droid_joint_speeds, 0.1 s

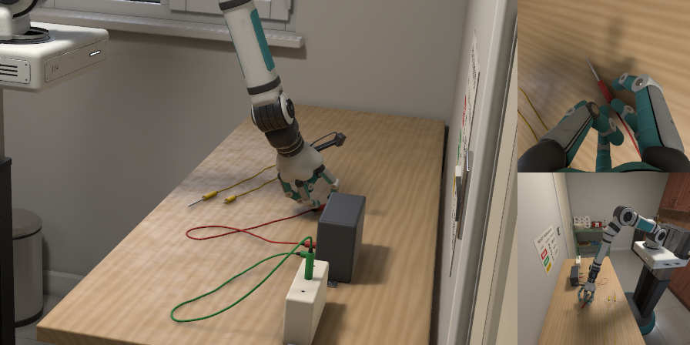R joints -13 60 98 105 24 37, 644 233 40, 33 48 -81, -46 -66 -59, 30, tips 0 28 100, 33 -11 147, 12 17 146, -12 16 147, -33 -11 147. Torso joints 857. Camera 904 -1525 658, -21 93 -31, 97 24 6

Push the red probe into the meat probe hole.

[0.00, 0.11, -0.07, 0.09, 0.01, -0.10, 0.81, 0.000, 0.000, 0.000, 0.000, 0.000, 0.000, 0.000, 0.000, 0.000, 0.000, 0.000, 0.000, 0.000, 0.000, 0.000, 0.000]
